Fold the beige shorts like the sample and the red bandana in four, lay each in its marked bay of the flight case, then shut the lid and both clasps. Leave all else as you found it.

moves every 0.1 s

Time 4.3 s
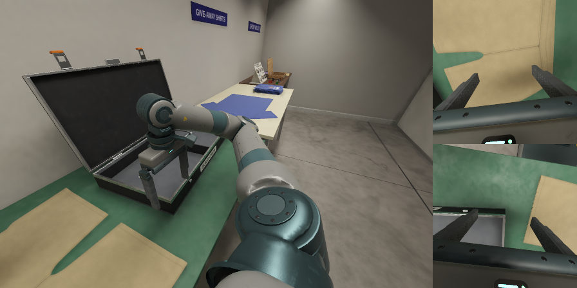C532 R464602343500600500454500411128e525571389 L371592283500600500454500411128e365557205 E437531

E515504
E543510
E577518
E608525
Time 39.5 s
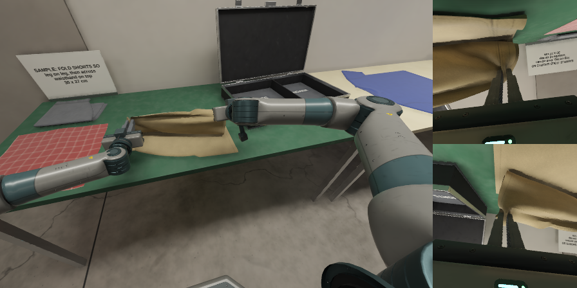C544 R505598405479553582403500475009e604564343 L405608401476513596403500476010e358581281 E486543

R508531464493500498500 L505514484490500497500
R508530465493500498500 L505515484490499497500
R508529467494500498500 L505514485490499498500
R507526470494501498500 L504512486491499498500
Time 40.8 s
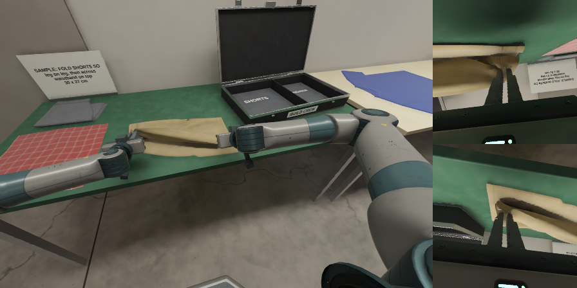C544 R509617384481564574403500475009e606571341 L408617391477534591403500476010e356579280 E486543

R503498493500500500518 L500498493500500500517e499498499
R505496485500500500534 L502497485500500500533e498499497
R506493480498500499500 L505495476499500500500e495495495
R505489478496500499506 L508493470497500499506
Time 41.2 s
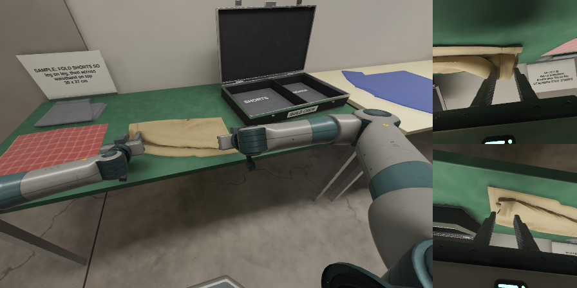C544 R510616381481564574403500475043e607571341 L409617388477535591403500476043e355578279 E486543

R505481479493500498500 L508489464493500498500
R505475479490500497506 L508484461490499498506
R504467482489500497500 L506479462489499497500
R503464485488500497504 L505476468488500497504e492471497
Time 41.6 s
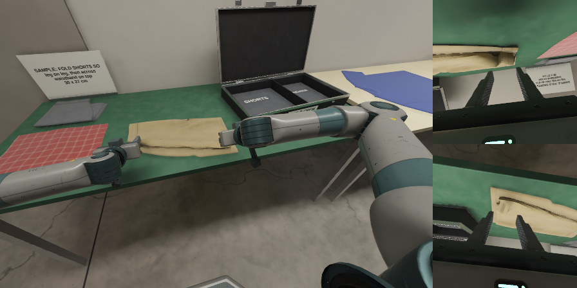C544 R512610375482571568403500475055e607565342 L411613377478543588403500475055e352574277 E486543

R502464490487500496500 L501474478486500496500e493466499
R501465495485501496504 L498473486483500496504
R500466499485500496500 L495471491481500495500
R499465502484500496503 L494468492480500495503
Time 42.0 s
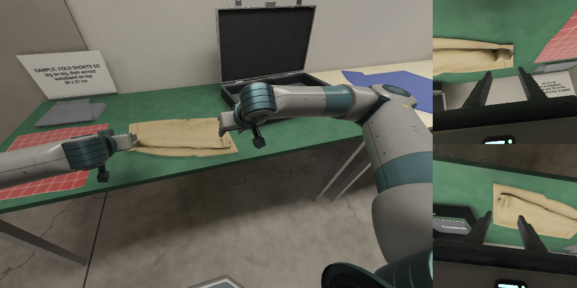C544 R512599373486581557403500475063e606554343 L411605371480558579403500475063e350563276 E486543

R499465505485500496500 L493465492480500495500
R498465508485500496504 L493462492481500495504
R496465512485500496500 L492459492481500495500
R495467514485500497500 L491459491482500495500e504463503
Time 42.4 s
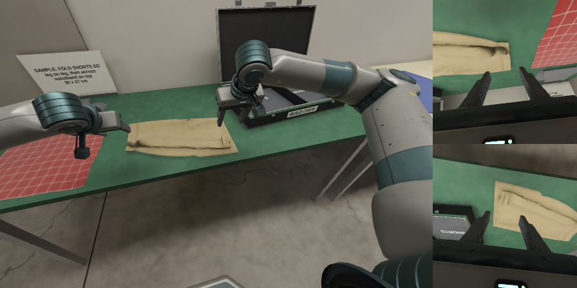C544 R512588376490590542403500475070e601546345 L408594369483574565403500475070e350551276 E486543

R496475511489500498500 L494469493486500496500e503472502
R498485506 L497481495
hold
hold
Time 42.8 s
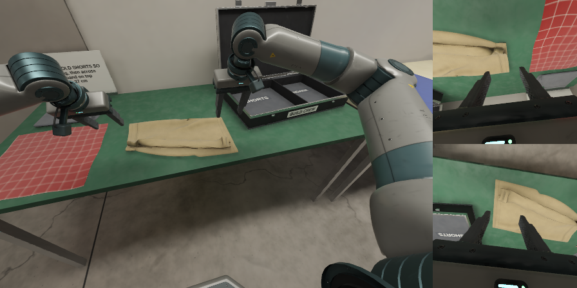C544 R511582378491594533403500475070e598542346 L406586367486582556403500475070e351543277 E486543

hold
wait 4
R500500500
hold
hold
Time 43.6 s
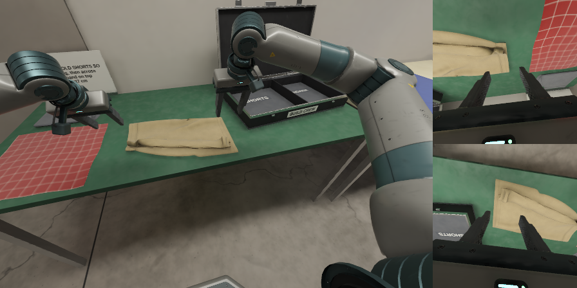C544 R511582379491594533403500475070e598542346 L406586367486582556403500475070e351543277 E486543

hold
hold
B503500500
B510500500
B521500500
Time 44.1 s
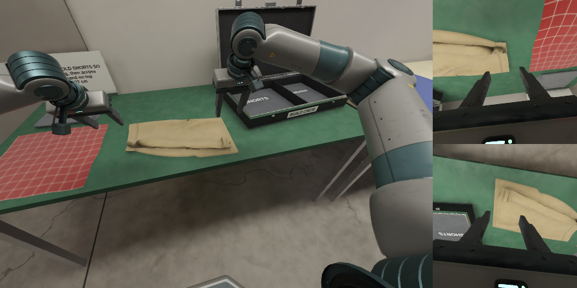C544 R510582379491594534403500475070e597542347 L406585368486582556403500475070e351543278 E486543

B533500500
B542500501
B548500501
B550500500
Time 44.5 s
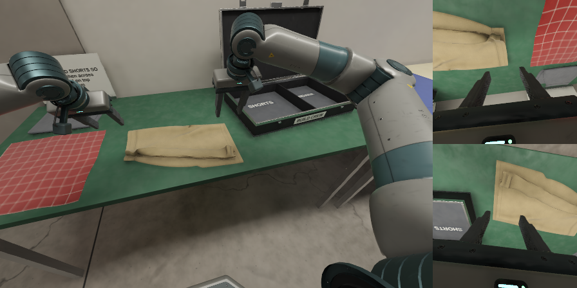C544 R510582379491594533403500475070e597542346 L406586368486582555403500475070e351544277 E486543

B551500500
B548500501
B542500501
B534500500
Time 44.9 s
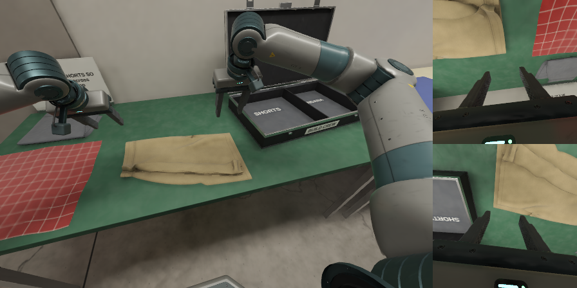C544 R511582379491594533403500475070e598542345 L406586367486582555403500475070e351543276 E486543

B524500500
B513500500
hold
hold
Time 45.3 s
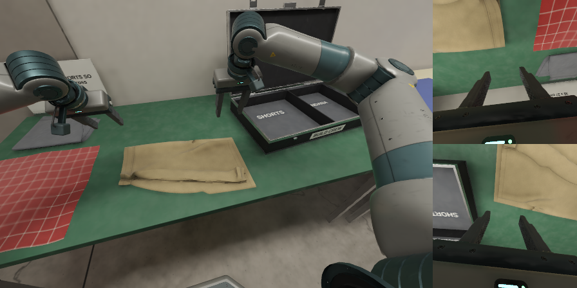C544 R511582378491594533403500475070e598541345 L407586367486582556403500475070e351543276 E486543

hold
hold
hold
hold
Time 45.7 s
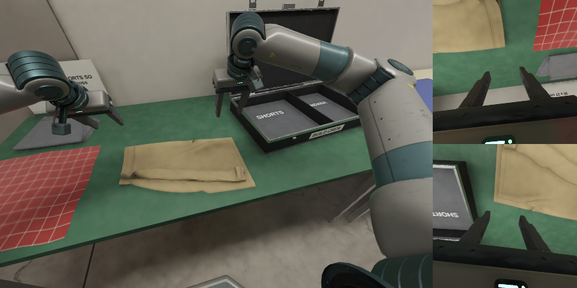C544 R511582379491594533403500475070e598542346 L406586367486582556403500475070e351543277 E486543

hold
L501499498
R500501498499501500500 L504500499499501500500
R499504497498501500504 L509502500497501500504
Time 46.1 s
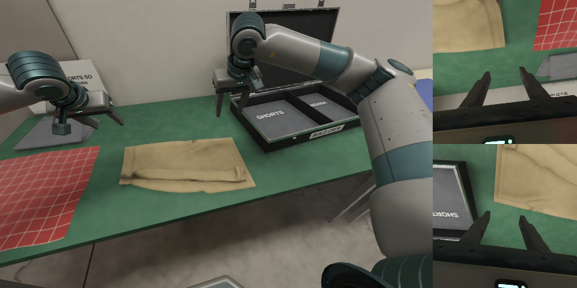C544 R511582379491594533403500475070e598542346 L407586367486582556403500475070e351543277 E486543

R498509494496503500500 L517506501494502500500
R498514491495504499505 L526509501491503499506
R497520488493505499500 L534514500488505499500
R496525486492506499504 L540519498486506499504
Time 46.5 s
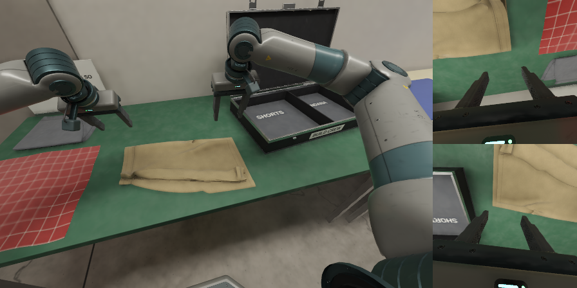C544 R510586377493596529402499479079e596543347 L413589368488586549402499478079e355543283 E486543

R496529484491506499500 L543523497485507499500
R496531483490507499505 L543527495484507499504
R497533482490507499500 L542529493484507499500e531507533
R497534481490507499504 L542531492484506498505e531507531
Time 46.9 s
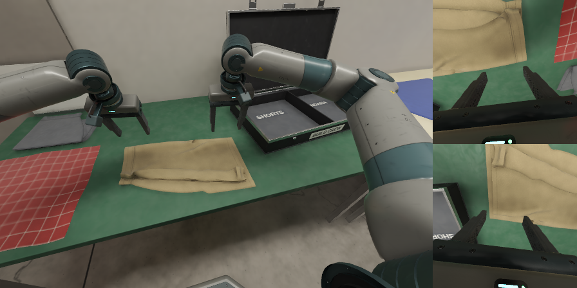C544 R508596372496598519401498486088e593548348 L427597367492594534401497486087e364544293 E486543

R497536480491507499500 L541532491484506498500e530512529
R497538479491507499504 L540534490484506498504e531514528
R498540479492506499500 L539537487485507498500
R498542478492506499503 L538541485485507497503
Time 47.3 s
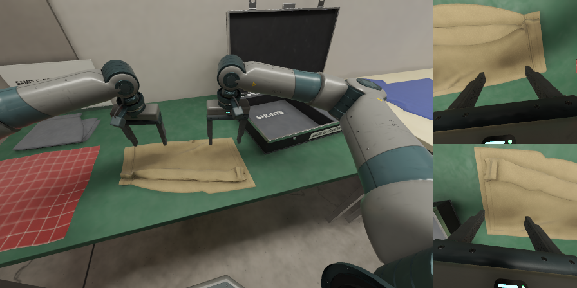C544 R507606366498599510400499493096e592555349 L438606364495598519400497493096e374548302 E486543

R499541479493506499500 L535541484486506497500
R499539480493505499500 L531539484487505497500
R499531484495504499500 L523531487491504498500
R500522488 L517523489494503498500
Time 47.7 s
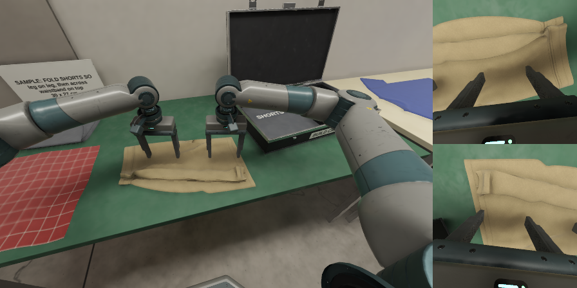C544 R507621360500600502400500500099e591562349 L449620359499600503400499500099e381555307 E486543

R500512493498502500500
R500505495499501500500
L501501498
hold
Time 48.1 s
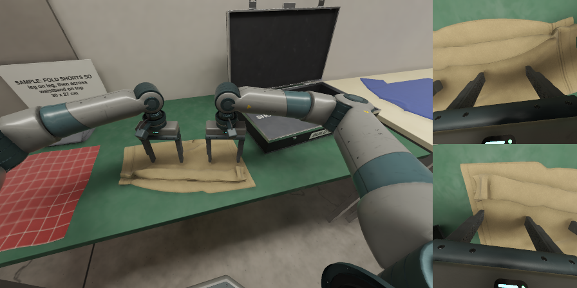C544 R507624358500600500400500502099e591564349 L452624358500600500400500501099e382558308 E486543

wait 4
L499499499
hold
R499499499
L499499499
hold
hold
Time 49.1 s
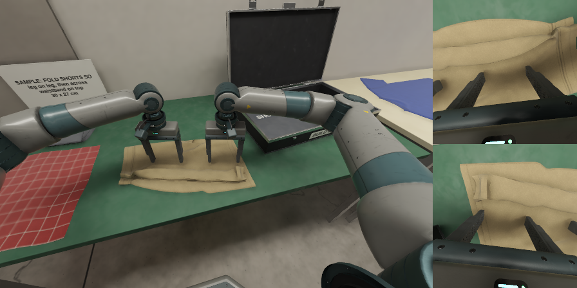C544 R507624358500600500400500502099e591564349 L451624358500600501400500501099e382558308 E486543

hold
L500500499
R500501499 L500501499
R500503498 L500504498
R500506498 L500506498
R500507497 L500508497
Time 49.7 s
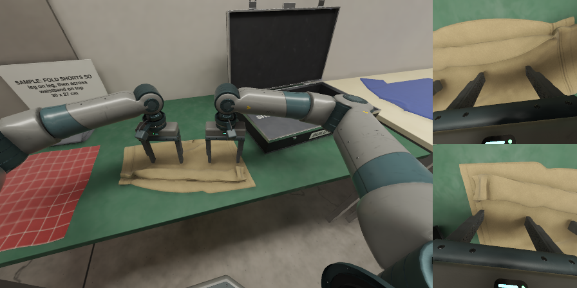C544 R507625358500600500400500502099e591565349 L451625358500600501400500501099e382558308 E486543

R500508496 L500508496
R500507493 L500507492499500500500
R500506489 L499505488
R500503485 L499503484
